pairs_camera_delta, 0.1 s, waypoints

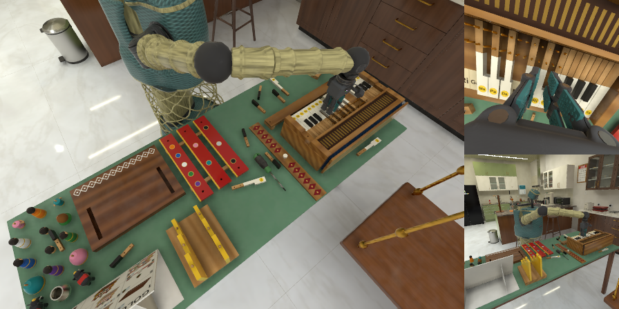R 416 -203 960, 1 49 87, -82 50 -28, 19. Base. Camera 890, -1 -49 -87

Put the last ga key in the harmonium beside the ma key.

position x=-21 y=-16 z=-48 rotation rx=+0.1 ry=+3.3 rz=+5.9 grip=+29 | base forward=+0 left=+0 turn_left=-0.1
